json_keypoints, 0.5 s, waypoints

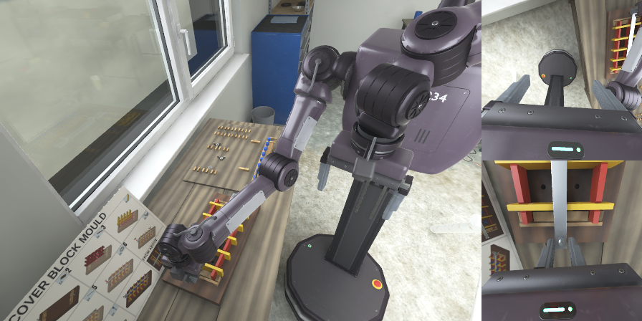R 581 -357 79, 0 0 -100, -33 95 0, 24. L 375 -24 480, 0 0 -100, 0 -100 0, 110. Base. Camera 735 6 854, -58 -47 -66, -60 80 -5
{"right": {"points": [580.7, -357.3, 199.1, 588.2, -377.9, 79.1, 574.0, -336.5, 79.1]}, "left": {"points": [375.6, -24.2, 599.5, 375.4, -88.9, 479.4, 375.3, 41.1, 479.6]}, "base": [0.0, 0.0, 0.000]}

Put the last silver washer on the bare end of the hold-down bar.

{"right": {"points": [540.8, -386.8, 226.7, 548.4, -408.0, 106.7, 533.7, -365.2, 106.7]}, "left": {"points": [375.9, -24.2, 599.4, 375.7, -89.0, 479.3, 375.7, 41.0, 479.5]}, "base": [0.1, 0.1, 0.000]}
